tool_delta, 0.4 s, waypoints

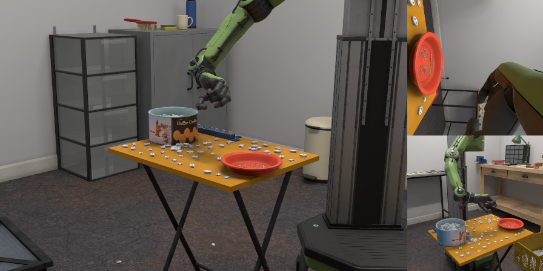R 17 290 1501, -36 51 -78, 82 -22 -53, 15, tips 17 26 106, 17 68 108, 6 44 74, -10 40 66. Base. Camera 444, 0 24 97, 100 -1 0

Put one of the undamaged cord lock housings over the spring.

R499502514524540531501t500500500i500500500m500500500r500500500
